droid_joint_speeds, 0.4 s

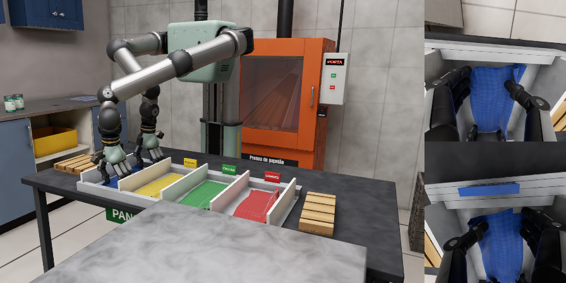R joints 85 -9 -122 78 -64 -1 77, 464 47 24, 4 -11 -99, -19 97 -11, 59, tips 0 -21 145, 23 54 146, 0 55 147, -23 54 147. L joints 78 -3 -120 26 -64 27 -132, 656 93 25, -6 -11 -99, 20 -97 9, 62, tips 0 26 145, 23 -50 147, 0 -54 147, -23 -55 147. Torso joints 817. Base. Camera 1318 1051 460, -77 -59 -25, -61 79 1

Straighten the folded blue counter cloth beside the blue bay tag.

[0.03, 0.05, 0.03, 0.09, 0.01, -0.03, 0.03, 0.52, 0.000, 0.000, 0.000, 0.000, 0.000, 0.000, 0.000, 0.000, 0.000, 0.000, 0.000, 0.000, 0.09, 0.26, 0.45, 0.44, -0.15, -0.45, -0.01, 0.51, 0.000, 0.000, 0.000, 0.000, -0.017, -0.002, 0.000, 0.000, 0.000, 0.000, 0.000, 0.000, 0.001, 0.000, 0.000, 0.000]
